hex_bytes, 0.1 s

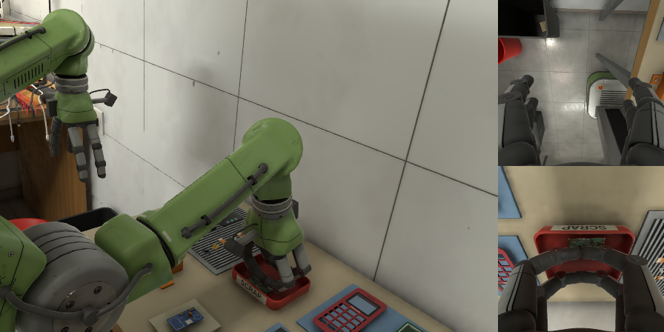R 88 452 579, 15 98 14, -69 0 72, 0, tips 18 -7 130, 18 7 131, -18 5 130, -18 -6 129. L -322 379 818, 0 100 0, 68 0 -73, 126, tips 18 74 147, 18 -74 147, -18 -74 147, -18 74 147. Base. Camera 1205, 4 40 92, 99 -10 0

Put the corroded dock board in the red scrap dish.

802800809800800800FFF800800800800800800800800800800800800800800800800800800000800800800800800800800800800800800800800800800
